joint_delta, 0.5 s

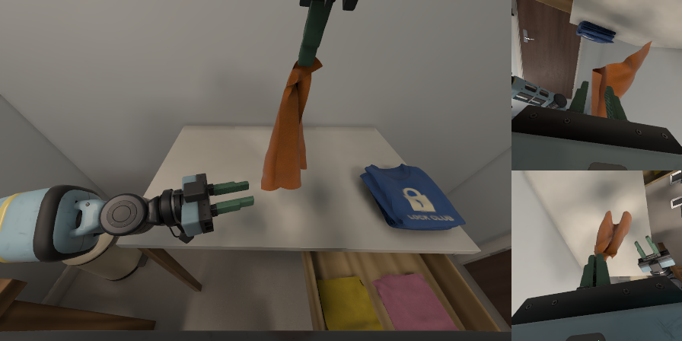R joints 151 20 -77 91 101 -107 -6, 480 -71 1236, 38 -1 -93, -91 18 -37, 2. L joints 103 56 -94 133 134 5 -61, 416 22 1002, 28 -96 -7, 96 28 -1, 31. Torso joints 388. Base. Head 0 46. Camera 202 0 1292, 70 0 -72, 0 -100 0

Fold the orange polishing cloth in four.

R500500500500500500500503 L535438471467513522506500 B500500500 E500500
